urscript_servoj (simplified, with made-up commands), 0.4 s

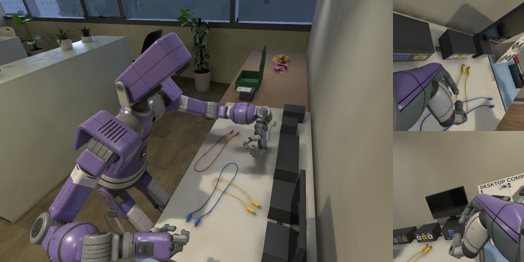R joints -10 40 49 130 104 -53 15, 371 -301 225, 31 79 -53, 94 -18 29, 13, tips 17 26 106, 18 63 107, 6 44 74, -10 40 66. L joints 65 45 -27 74 107 -94 31, 474 197 137, -63 -73 -26, -71 39 59, 8, tips 17 -29 105, 18 -59 106, 6 -44 74, -10 -40 66. Torso joints 446. Base. Camera 571 -613 817, -32 76 -57, 93 36 -6
right: servoj([-0.1681, 0.6908, 0.8630, 2.2661, 1.8069, -0.9223, 0.2566])
right: rq_move(221)
right: set_thumb([0.017, 0.026, 0.106])
right: set_index([0.018, 0.063, 0.107])
right: set_middle([0.006, 0.044, 0.074])
right: set_ring([-0.010, 0.040, 0.066])
left: servoj([1.1260, 0.7780, -0.4796, 1.2911, 1.8730, -1.6351, 0.5406])
left: rq_move(235)
left: set_thumb([0.017, -0.029, 0.105])
left: set_index([0.018, -0.059, 0.106])
left: set_middle([0.006, -0.044, 0.074])
left: set_ring([-0.010, -0.040, 0.066])
set_torso([0.446])
set_base([0.000, 0.000, 0.0000])

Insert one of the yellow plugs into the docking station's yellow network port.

right: servoj([0.1733, 0.8755, 0.3659, 1.9750, 1.8720, -0.9342, 0.0308])
right: rq_move(251)
right: set_thumb([0.018, 0.033, 0.105])
right: set_index([0.019, 0.060, 0.106])
right: set_middle([0.006, 0.044, 0.073])
right: set_ring([-0.010, 0.040, 0.065])
left: servoj([1.2967, 0.6761, -0.6469, 1.1872, 1.7548, -1.7803, 0.7452])
left: rq_move(231)
left: set_thumb([0.018, -0.030, 0.106])
left: set_index([0.018, -0.064, 0.108])
left: set_middle([0.006, -0.044, 0.075])
